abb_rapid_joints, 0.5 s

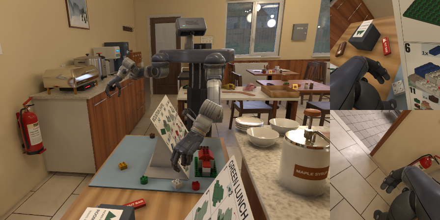R joints 94 83 -69 128 61 -100 69, 358 -396 219, 0 0 -100, 72 -69 0, 42, tips 14 18 124, 23 75 125, 6 75 125, -10 40 66, -21 39 60. L joints 27 60 -4 47 29 -79 -32, 665 375 97, -3 -10 -99, -98 21 1, 39, tips 15 -20 124, 23 -74 126, 6 -74 126, -10 -40 66, -21 -39 60. Torso joints 548. Base. Camera 1291 804 548, -74 -60 -29, -62 78 -3
T_ROB_R: MoveAbsJ [93.5,82.8,-69.2,128.3,60.6,-99.8,68.7], vmax, fine, tool0;
T_ROB_R: g_MoveTo 42.1;
T_ROB_R: Set_thumb [14.4,18.2,123.9];
T_ROB_R: Set_index [23.2,75.2,124.9];
T_ROB_R: Set_middle [6.3,75.5,125.0];
T_ROB_R: Set_ring [-10.0,40.1,66.1];
T_ROB_R: Set_little [-21.1,39.0,59.7];
T_ROB_L: MoveAbsJ [26.8,59.6,-4.4,47.2,28.9,-78.9,-32.2], vmax, fine, tool0;
T_ROB_L: g_MoveTo 39.4;
T_ROB_L: Set_thumb [15.3,-19.6,124.5];
T_ROB_L: Set_index [23.5,-73.9,125.6];
T_ROB_L: Set_middle [6.2,-74.2,125.9];
T_ROB_L: Set_ring [-9.9,-40.4,66.2];
T_ROB_L: Set_little [-21.3,-39.1,59.7];
Set_torso [547.9];
Set_base [0.0,0.0,0.0];

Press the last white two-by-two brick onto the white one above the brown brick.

T_ROB_R: g_MoveTo 42.6;
T_ROB_R: Set_thumb [14.1,18.6,123.9];
T_ROB_R: Set_index [23.2,75.7,124.9];
T_ROB_R: Set_ring [-10.1,40.0,65.8];
T_ROB_R: Set_little [-20.8,39.1,59.8];
T_ROB_L: MoveAbsJ [25.2,64.4,-3.1,29.1,34.3,-71.7,-46.4], vmax, fine, tool0;
T_ROB_L: g_MoveTo 39.5;
T_ROB_L: Set_thumb [15.4,-19.5,124.5];
T_ROB_L: Set_index [23.5,-74.2,125.6];
T_ROB_L: Set_ring [-10.3,-40.4,66.4];
T_ROB_L: Set_little [-21.0,-39.2,59.7];
Set_base [0.1,-0.1,0.0];
